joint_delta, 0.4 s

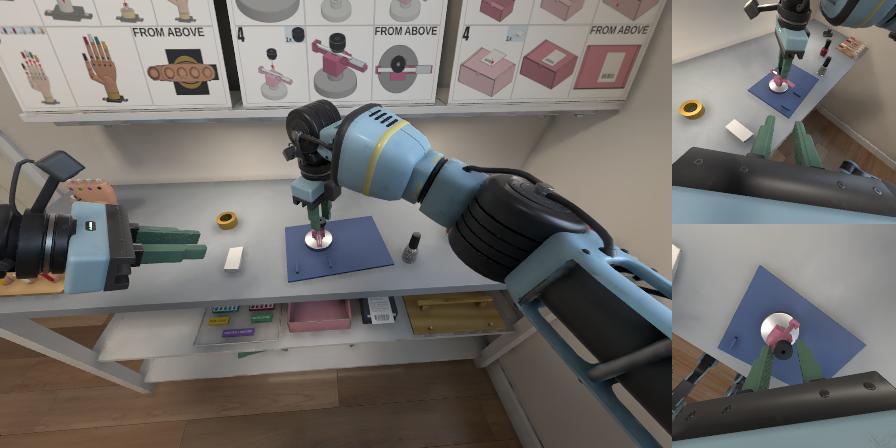R joints 121 -4 -77 50 -101 98 -5, 620 22 858, 0 -1 -100, 84 -54 1, 33. L joints 110 80 -67 136 -88 43 3, 463 204 954, 49 -66 -57, -81 -59 -1, 26. Torso joints 305. Base. Head -1 43. Camera 228 -2 1210, 73 -2 -68, -3 -100 0

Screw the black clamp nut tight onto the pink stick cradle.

R509504479506521487005500 B500500500 E500499
